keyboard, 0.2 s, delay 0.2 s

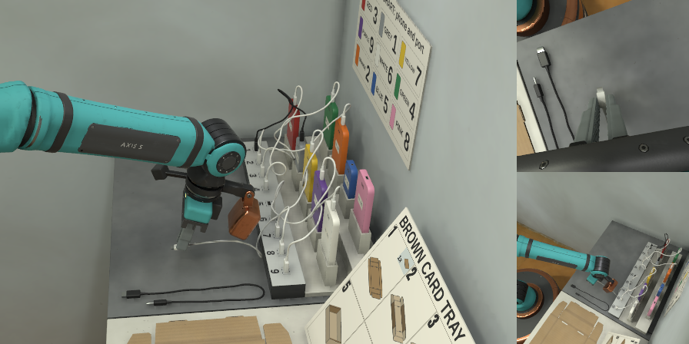R -114 917 1114, -29 96 -1, -5 0 100, 11. Base. Camera 976, 2 56 83, 100 -3 0

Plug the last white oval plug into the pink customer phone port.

> d36 r32 s4 i1 q1 l8 x11
